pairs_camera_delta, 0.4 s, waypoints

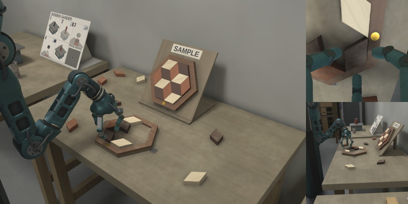R -181 109 1182, 4 86 51, -94 20 -26, 59, tips 0 -38 152, 32 19 152, -33 19 152. Base. Camera 747, -4 -86 -51

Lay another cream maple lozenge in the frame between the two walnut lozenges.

position x=-4 y=-82 z=-49 grip=-1 thumb thumb_x=+0 thumb_y=+0 thumb_z=+0 index index_x=+0 index_y=+0 index_z=+0 middle middle_x=+1 middle_y=+0 middle_z=+0 | base forward=+0 left=+0 turn_left=+0.0
